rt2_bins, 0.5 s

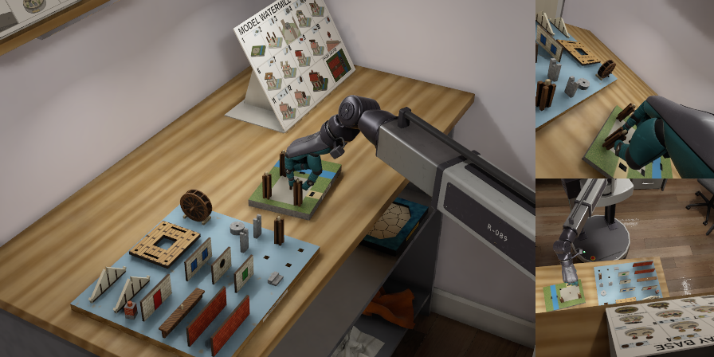R 637 -428 926, 6 2 -100, 99 -15 6, 0, tips 15 36 121, 15 66 122, 7 32 70, -7 29 65, -17 31 56. Base. Camera 336 1049 1954, 20 -80 -56, -97 -24 -2

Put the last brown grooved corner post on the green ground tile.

0 128 128 128 128 128 128 234 128 123 128 128 128 128 127 131 137 127 129 133 127 128 136 128 128 128
